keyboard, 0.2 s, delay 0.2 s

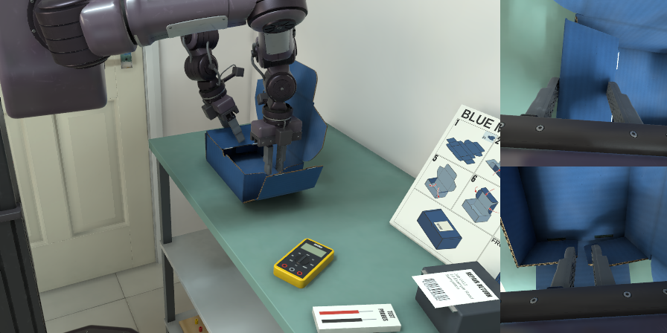R 78 544 1038, 0 100 -1, 90 0 44, 20. L -21 542 1225, 42 90 10, 44 -10 -89, 59. Base. Camera 1470, 2 46 89, 100 -4 0

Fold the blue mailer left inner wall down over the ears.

L> f7 s1 i3 j1
